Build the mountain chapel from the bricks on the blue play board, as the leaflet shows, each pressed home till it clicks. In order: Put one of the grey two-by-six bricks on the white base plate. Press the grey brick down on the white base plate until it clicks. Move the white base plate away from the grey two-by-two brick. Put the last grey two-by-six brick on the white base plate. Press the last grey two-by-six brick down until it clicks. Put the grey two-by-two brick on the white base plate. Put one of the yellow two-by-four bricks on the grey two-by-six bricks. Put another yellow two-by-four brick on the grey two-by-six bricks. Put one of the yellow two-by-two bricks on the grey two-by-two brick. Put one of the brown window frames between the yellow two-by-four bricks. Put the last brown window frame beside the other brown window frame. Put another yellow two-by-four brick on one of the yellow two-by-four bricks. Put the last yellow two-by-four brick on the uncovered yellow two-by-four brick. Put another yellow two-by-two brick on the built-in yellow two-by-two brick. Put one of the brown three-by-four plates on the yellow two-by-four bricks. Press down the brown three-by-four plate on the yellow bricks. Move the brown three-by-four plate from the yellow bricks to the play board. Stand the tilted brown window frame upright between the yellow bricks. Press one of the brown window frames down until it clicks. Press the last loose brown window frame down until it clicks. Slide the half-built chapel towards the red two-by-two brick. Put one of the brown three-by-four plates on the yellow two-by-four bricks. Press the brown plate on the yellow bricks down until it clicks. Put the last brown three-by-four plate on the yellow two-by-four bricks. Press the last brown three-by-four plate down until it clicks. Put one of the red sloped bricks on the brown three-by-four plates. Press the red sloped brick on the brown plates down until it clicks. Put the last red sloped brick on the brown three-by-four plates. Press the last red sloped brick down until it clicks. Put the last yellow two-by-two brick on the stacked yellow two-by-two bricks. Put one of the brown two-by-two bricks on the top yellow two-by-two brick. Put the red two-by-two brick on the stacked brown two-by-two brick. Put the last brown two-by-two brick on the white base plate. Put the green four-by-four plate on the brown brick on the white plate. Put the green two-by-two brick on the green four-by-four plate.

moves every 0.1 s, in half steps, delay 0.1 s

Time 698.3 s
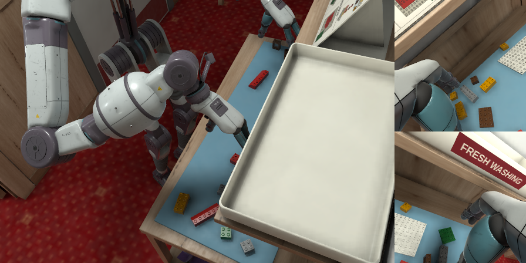C552 R496708406500600500574500432119t521487652i530630654m506630655e371697404 L545717513500600500425500567119t521513652i530370654m506370654e510704638

hold
B499498500
B497494501
B494489502
B491483503
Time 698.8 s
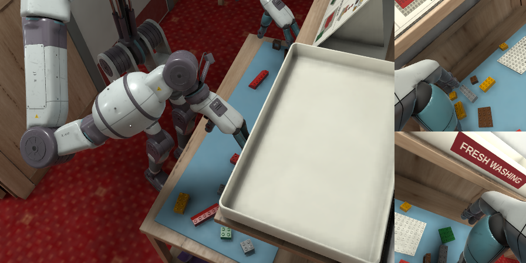C552 R495708406499600500574500433119t521487652i530630654m506630655e370697404 L543718513500600500425500567119t521513652i530370654m506370654e508704637

B488477504
B485473505
B483470506
B482467506
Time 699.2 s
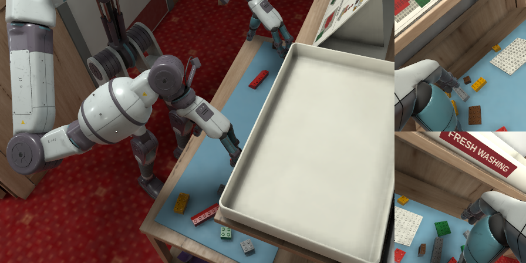C552 R485708403500600500575500433119t521487652i530630654m506630655e362697400 L532717511500600500425500566119t521513652i530370654m506370654e498704635

B481465506
B481464507
B481463507
B481464506
